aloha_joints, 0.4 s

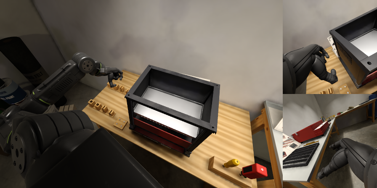R joints -25 6 37 100 14 -13 79, 360 -519 239, 90 5 -43, 5 -100 0, 81, tips 13 -10 103, 18 85 105, 3 89 105, -11 90 102, -24 87 86. L joints -40 53 51 123 74 -67 24, 372 440 428, 9 -34 -94, -97 -25 0, 25, tips 13 -11 91, 14 -62 91, 5 -36 63, -8 -33 56, -18 -32 51. Torso joints 829. Base. Head 41 49. Camera 109 52 857, 50 43 -75, 66 -75 0
[-0.695, 0.929, 0.888, 2.140, 1.292, -1.167, 0.413, 0.32, 0.013, -0.011, 0.091, 0.014, -0.062, 0.091, 0.005, -0.036, 0.063, -0.008, -0.033, 0.056, -0.018, -0.032, 0.051, -0.434, 0.097, 0.654, 1.750, 0.251, -0.233, 1.378, 1.00, 0.013, -0.010, 0.103, 0.018, 0.085, 0.105, 0.003, 0.089, 0.105, -0.011, 0.090, 0.102, -0.024, 0.087, 0.086, 0.829, 0.000, 0.000, 0.000, 0.719, 0.851]

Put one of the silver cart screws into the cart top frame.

[-0.695, 0.929, 0.887, 2.140, 1.292, -1.167, 0.413, 0.11, 0.014, -0.024, 0.091, 0.014, -0.054, 0.092, 0.005, -0.036, 0.063, -0.008, -0.033, 0.056, -0.018, -0.033, 0.051, -0.433, 0.096, 0.654, 1.750, 0.251, -0.232, 1.378, 1.00, 0.013, -0.011, 0.103, 0.017, 0.089, 0.104, 0.003, 0.090, 0.106, -0.010, 0.090, 0.103, -0.024, 0.088, 0.086, 0.829, 0.000, 0.000, 0.000, 0.717, 0.851]
